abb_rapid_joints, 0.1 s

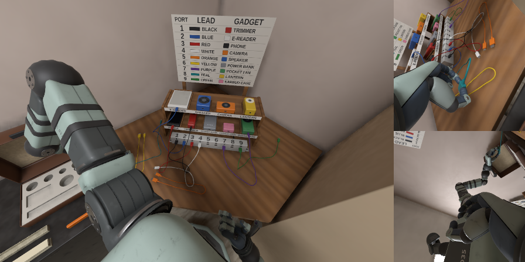R joints -6 28 130 111 23 -64 29, 230 8 1011, 12 1 99, -20 98 1, 14, tips 15 21 91, 14 58 92, 6 36 62, -9 34 55. L joints 155 55 -103 113 -76 -21 -107, 136 518 904, 8 11 -99, -89 46 -2, 5, tips 14 -26 91, 15 -50 92, 5 -38 53, -8 -36 47. Torso joints 733. Base. Head 40 49. Camera 110 52 1463, 50 42 -76, 64 -77 0
T_ROB_R: MoveAbsJ [-5.8,28.5,129.9,111.4,22.8,-64.0,29.3], vmax, fine, tool0;
T_ROB_R: g_MoveTo 13.6;
T_ROB_R: Set_thumb [14.9,20.9,91.0];
T_ROB_R: Set_index [14.3,57.9,91.7];
T_ROB_R: Set_middle [5.6,36.4,62.2];
T_ROB_R: Set_ring [-8.7,34.0,54.9];
T_ROB_L: MoveAbsJ [154.8,55.0,-102.7,113.4,-76.1,-20.8,-107.5], vmax, fine, tool0;
T_ROB_L: g_MoveTo 5.3;
T_ROB_L: Set_thumb [14.5,-26.1,90.6];
T_ROB_L: Set_index [15.4,-50.1,92.0];
T_ROB_L: Set_middle [5.0,-37.8,53.2];
T_ROB_L: Set_ring [-8.2,-36.2,46.6];
Set_torso [733.2];
Set_base [0.0,0.0,0.0];
Set_head [40.1,49.4];

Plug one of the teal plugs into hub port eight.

T_ROB_R: MoveAbsJ [-5.7,28.5,129.9,111.3,22.8,-64.1,29.3], vmax, fine, tool0;
T_ROB_R: g_MoveTo 14.0;
T_ROB_R: Set_thumb [15.4,20.2,91.0];
T_ROB_R: Set_index [14.1,57.3,91.7];
T_ROB_R: Set_middle [5.6,36.9,61.8];
T_ROB_R: Set_ring [-8.7,34.0,54.4];
T_ROB_L: MoveAbsJ [152.6,57.3,-105.5,119.1,-76.6,-22.2,-113.3], vmax, fine, tool0;
T_ROB_L: g_MoveTo 0.0;
T_ROB_L: Set_thumb [16.5,-42.8,81.4];
T_ROB_L: Set_index [18.2,-34.5,82.2];
T_ROB_L: Set_middle [5.0,-37.1,53.5];
T_ROB_L: Set_ring [-8.2,-35.8,47.2];
Set_torso [734.2];
Set_base [0.2,0.1,0.0];
Set_head [40.0,49.4];
